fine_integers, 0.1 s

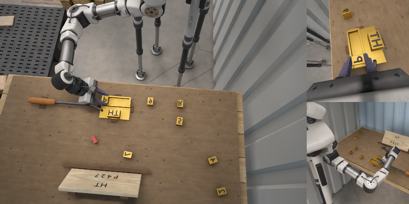R 659 -42 832, -22 57 -80, 93 36 0, 36. Base. Camera 923 332 1878, -31 -15 -94, -44 90 0
65866,-4182,83187,-14500,-21107,-4889,3553,0,0,0

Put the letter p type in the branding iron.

65914,-4298,83196,-14571,-21114,-4886,4753,1,0,0
